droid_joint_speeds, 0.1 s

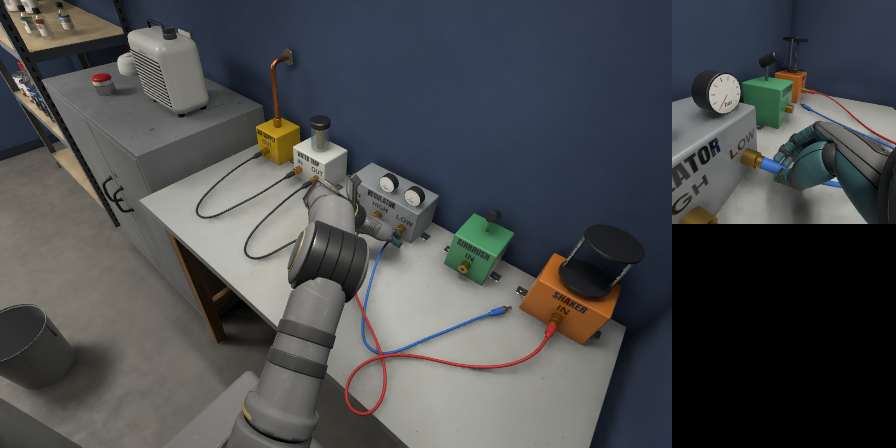R joints -19 55 27 71 101 -78 -8, 603 187 48, 64 0 -77, 0 -100 1, 5, tips 6 34 103, 18 50 104, 4 53 104. Torso joints 465. Base. Camera 60 -100 651, 55 47 -69, 67 -74 3

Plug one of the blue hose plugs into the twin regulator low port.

[0.00, 0.00, 0.00, 0.00, 0.00, 0.00, 0.00, 1.00, -0.015, 0.002, 0.000, 0.000, 0.000, 0.000, 0.000, 0.000, 0.000, 0.000, 0.000, 0.000, 0.00]
